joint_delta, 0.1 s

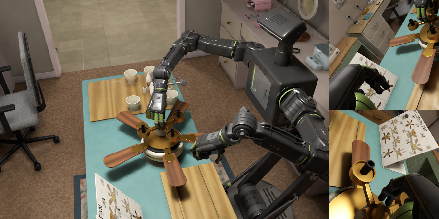R joints 96 34 -99 89 104 -49 -14, 521 -57 215, 0 0 -100, 44 90 0, 38, tips 15 20 124, 24 74 125, 6 74 125, -10 40 66, -22 39 60. L joints 119 77 -94 102 107 -76 -7, 433 346 368, 0 -1 -100, -82 57 -1, 49, tips 15 -15 124, 24 -78 125, 6 -79 126, -9 -40 66, -22 -39 60. Torso joints 461. Base. Camera 709 1088 1220, -14 -77 -63, -98 21 -4

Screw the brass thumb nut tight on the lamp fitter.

R416455626375592339184501t500500500i500500500m500500500r500500500l500500500 L499501500501500501499501t500501500i500500500m500499500r500500500l500500499 B500500500
